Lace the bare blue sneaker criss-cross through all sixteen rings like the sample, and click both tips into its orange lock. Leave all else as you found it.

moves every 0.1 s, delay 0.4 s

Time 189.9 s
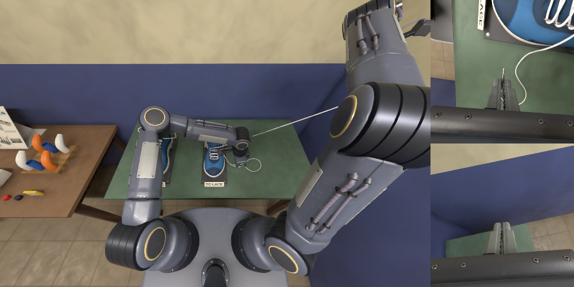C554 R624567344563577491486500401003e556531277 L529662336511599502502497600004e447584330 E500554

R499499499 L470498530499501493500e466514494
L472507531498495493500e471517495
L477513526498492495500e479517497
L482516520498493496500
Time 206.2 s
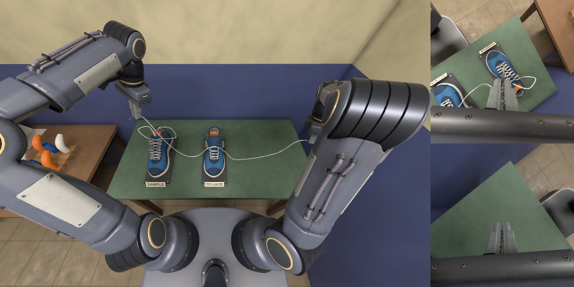C554 R606636340511599490441498420003e561537291 L440591341479598495414484548004e418537273 E500554

R476545486503523507500e508514516 L520525504504468496500
R475537483501527504500 L515526506503467497500
R474528481499530501500 L512526506502468498500
R473524479497532500500 L513526505501468499500
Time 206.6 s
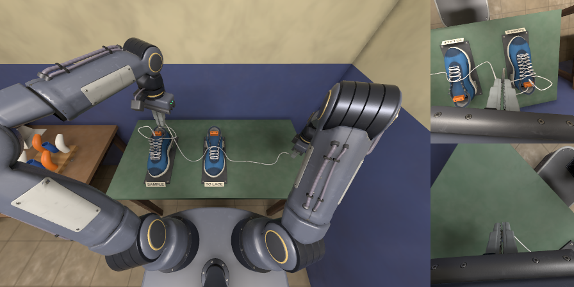C554 R597662338492600498423492436003e568544300 L456600341491600501401491508004e420536274 E500554

R472521478497533499500 L513526504501467498500
R472521478497533498500 L513526503502467498500
R472520479496533498500e483509512 L514526502502467498500
R472520481496532499500e484511513 L515526502502468498500
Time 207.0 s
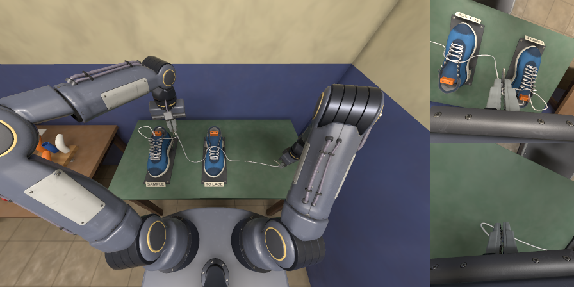C554 R586676330489599501404489474003e566548305 L462611344493600500408493462004e422538280 E500554

R470519484497532499500e486511513 L516526501501468498500
R467518487498531498500e486511512 L517526500501467498500
R462515492498530498500 L518527500501467499500
R459513497498529498500 L518526501501469500500
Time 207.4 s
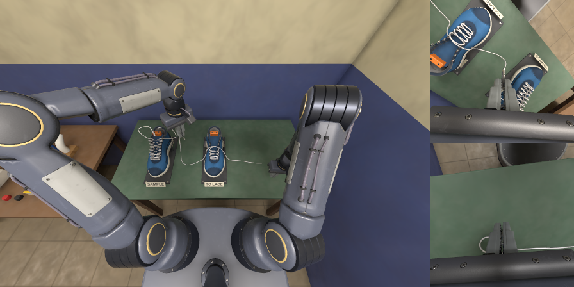C554 R575684322492600501403492522003e560551309 L468622345496600499435497424004e425539286 E500554

R455511501499528498500 L521526504501470502500e518510523
R454509504500527497500 L523525509500472505500
R453508506500527497500 L527525515498475510500
R454509506499525497500 L530525520496478514500
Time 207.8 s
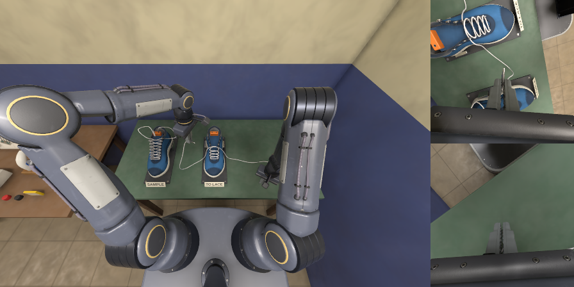C554 R562691319495600500418495557003e551555314 L474632346497600499471498404004e430541293 E500554

R472508503499516499500 L530524522494482516500
R490507501500507500517 L529523522494485516500
R500505500 L526523519495488514500
L520522515497491511500
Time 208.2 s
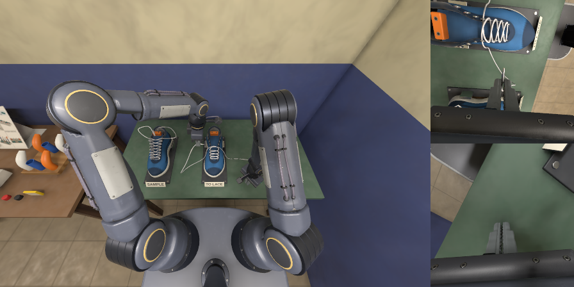C554 R540695321500600500450500586003e524561312 L486644352486599493513495401004e446549307 E500554

L512520509498495506500
L506517504500498502500
L502510500
L500504499500500500500
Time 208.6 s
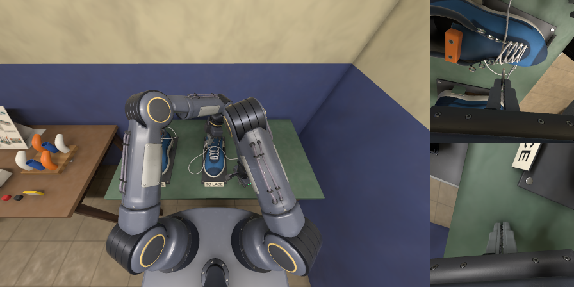C554 R537698321500600500455500589003e521563312 L496654360469593481532492406004e466565319 E500554

hold
hold
hold
hold
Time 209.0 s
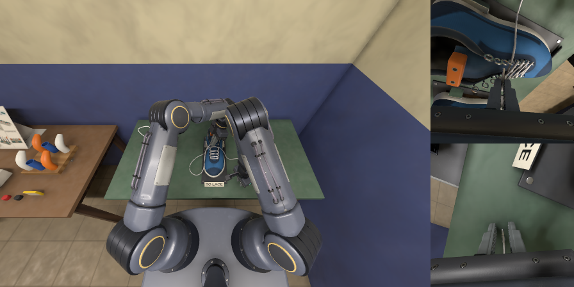C554 R537698321500600500455500589020e522563312 L498659361467592480534492406004e470570321 E500554

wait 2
R500491499 L502500500
R501482499500498500494 L504501500
R508479499500488500500 L506501500
R516482500500477500500 L506501501
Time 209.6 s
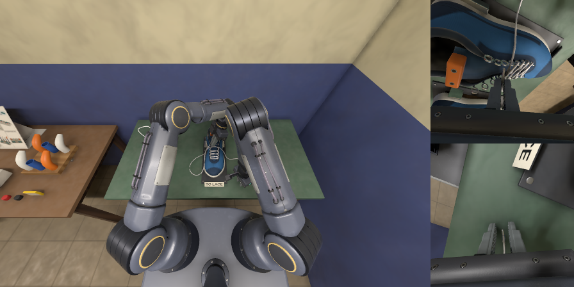C554 R537698321500600500455500589020e522563312 L498659361467592480534492406004e470570321 E500554

R522484501500471500500e519486497 L506503502501501497500
R522484501500471500500e518487497 L506504501502503494500
R521484500500471499500e518487496 L505503501503504492500
R521483500500470499500e520486494 L505502501503504492500
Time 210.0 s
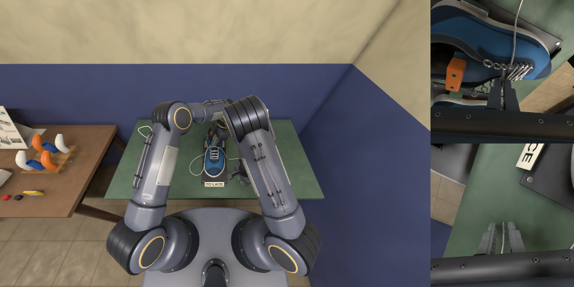C554 R541690321500600500441500581020e522557307 L500660362467592480534492406004e472571322 E500554

R522484500500471500500e520487493 L504502501502502495500
R520485500500473500500e518489493
R513490500500482500500e510493496
hold
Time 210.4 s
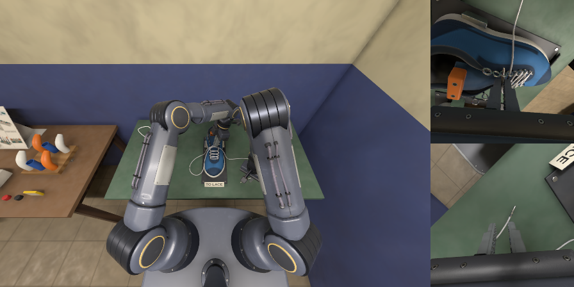C554 R550684322500600500413500549014e531551305 L503662363475596484529492405004e469570322 E500554

R500499499
hold
R500499500501499500500
R500494503501491501500 L499499498
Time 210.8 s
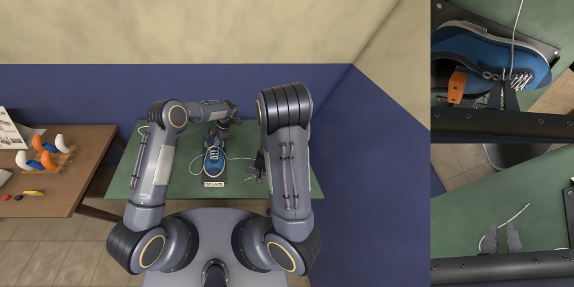C554 R555680322500600500403500525014e536547303 L503662363476596485528492404004e468570322 E500554

R500490506501482502500 L499499498500500500510
R500487508502478502500 L499499499500500500509
R500487508502477503500
R500486509502476503500
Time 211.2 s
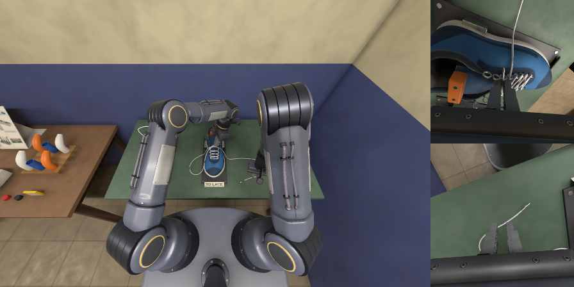C554 R555679323499600500402499520014e537547303 L503662363476596485528492404004e468570322 E500554

R500486509502476503500
R499487508502477502500
R499487508501477502500 L499498499
R499487509502476503500 L499495499
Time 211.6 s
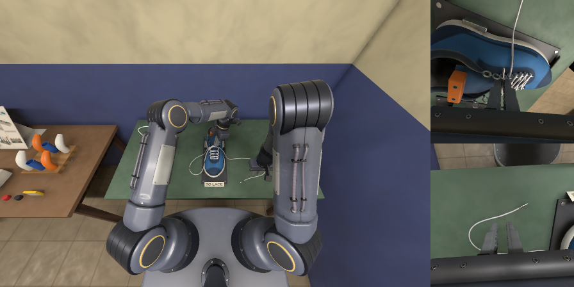C554 R555673327494600502402495483014e543543299 L503662363476596485528492404013e468570322 E500554

R499487510503477502500e511496495 L499491499
R497486513505476501500e508496494 L500488500e496498500
R494486516507476500500e507496493 L497485499500502499500
R491486521510475499500 L484484496501514495500
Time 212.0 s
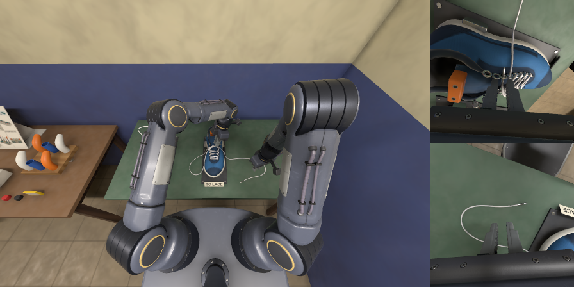C554 R555669330490600502411492455014e549540296 L503661363476596485528492404013e468569321 E500554

R489487524512475498500 L470482491501527491500
R485486528516474497500 L462481488502534489500
R482486531518474497500 L462482488501536489500
R479487532519474496500 L464483489501536489500
